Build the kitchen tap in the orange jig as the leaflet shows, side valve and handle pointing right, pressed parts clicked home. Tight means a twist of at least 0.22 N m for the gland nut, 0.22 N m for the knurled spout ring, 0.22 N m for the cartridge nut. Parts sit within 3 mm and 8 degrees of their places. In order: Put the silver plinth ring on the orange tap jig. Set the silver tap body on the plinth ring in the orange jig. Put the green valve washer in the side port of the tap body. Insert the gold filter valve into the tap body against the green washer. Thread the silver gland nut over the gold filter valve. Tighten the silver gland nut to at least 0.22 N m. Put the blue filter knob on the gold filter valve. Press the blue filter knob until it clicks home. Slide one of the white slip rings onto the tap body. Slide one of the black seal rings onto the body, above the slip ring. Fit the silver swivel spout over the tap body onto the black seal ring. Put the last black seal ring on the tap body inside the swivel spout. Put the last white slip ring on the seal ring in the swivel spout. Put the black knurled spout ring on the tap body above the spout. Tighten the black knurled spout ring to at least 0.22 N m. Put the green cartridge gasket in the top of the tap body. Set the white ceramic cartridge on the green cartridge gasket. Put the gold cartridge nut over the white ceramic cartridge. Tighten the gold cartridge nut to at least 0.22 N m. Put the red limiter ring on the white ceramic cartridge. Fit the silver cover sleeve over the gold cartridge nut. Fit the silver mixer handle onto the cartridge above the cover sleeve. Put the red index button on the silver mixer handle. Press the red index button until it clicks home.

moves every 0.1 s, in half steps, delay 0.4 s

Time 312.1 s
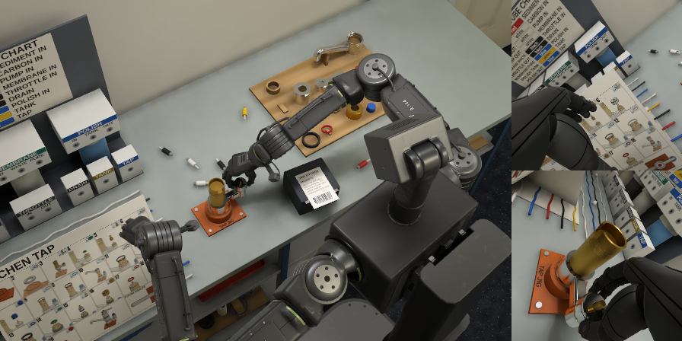C556 R490874487502600500402502520029t512519604i520561605m506561605r492534548l482534543e573809521 L442823416500600500565500424081t513510603i518411604m503410605r489410602l476412586e478809332

R504498500502520501500t501500500i500503500m500503500e477472479
R504498500500484500500t501500500i500503500m500503500
R504498502501438498500t501499500i500503500m500503500
R502500501501398498500t501498500
R504500500500368500500i500501500
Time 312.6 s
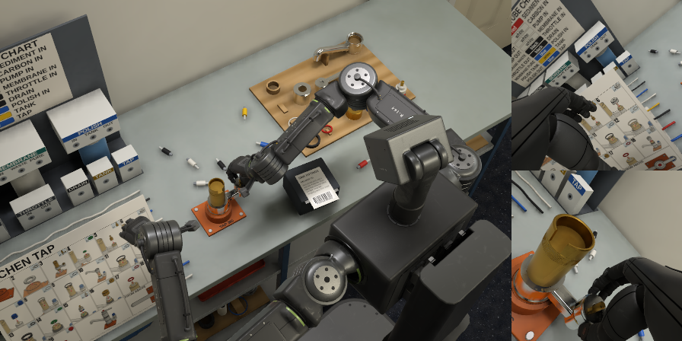C556 R490874487500600500436500577033t510516604i520561605m506562605r492534548l482535543e563804513 L442823415500600500565500424081t513510603i518411604m503410605r489410602l476412586e478810333

R504498500500360500500e558474536
R504496500499368502500t500499500r500500501l500500501
R503494499498382504500r500500503l500499503
R499494502498394504500r500499503
R496492503498398504500t501499500r500499503l500499504e517558515
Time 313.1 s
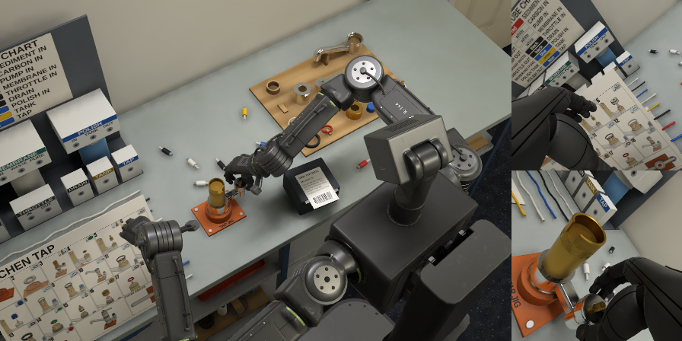C556 R490874487501600500410501544038t512515604i520565605m506565605r492534548l482535543e569802518 L442823415500600500565500424081t513510603i518411604m503410605r489410602l476412586e478809332

R496494503498398504500r500500502e517606515
R500496500495404504500t501505500i500496500m500496500r500501504l501499504
R504498500494426504500m500495500
R504498497496452503500i500495500m500495500
Rt500499500i500501500m500495500
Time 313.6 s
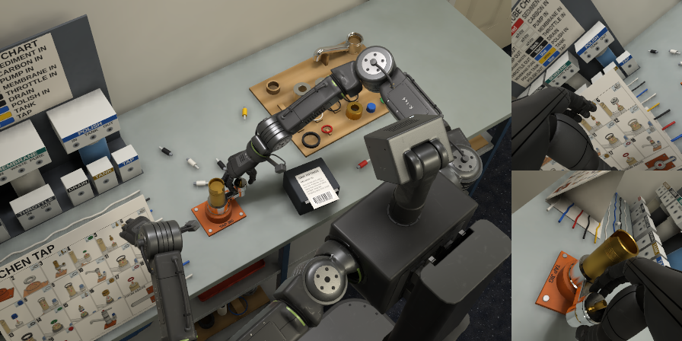C556 R490874487502600502409503459039t512513604i520565605m506565605r492533552l482533547e575803522 L442823415500600500565500424081t513510603i518411604m503410605r489410602l476412586e478809332

R504498497499490502500t500502500i500499500m500499500
Rt500509499i499497500m500498499r500500499l500501499
Rt500513497i499495499m500497498r500500497l500500498
Rt500510498i499497499
Rt500510498i500496499m500496499l501500498
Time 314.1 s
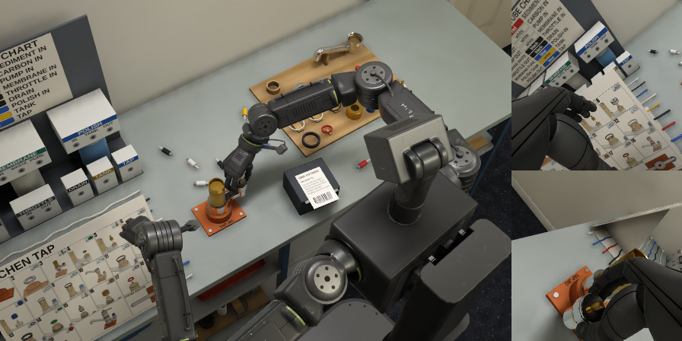C556 R490874487500600500432500427033t513516605i520562605m506560606r492534555l483532550e575814521 L442823415500600500565500424081t513510603i518411604m503410605r489410602l476412586e478809332

Rm500495499r500500498l501500498
Rt500510498r500500498
R503498499500510500500t500512497i499495499m500495498r500500498l500500498
R503498499500526500500r500500498l500500498
R502498501503554499500t501513497i499495499m500494498r500500498
R502498501503580499500t502514497r500500498l500500498e499424502
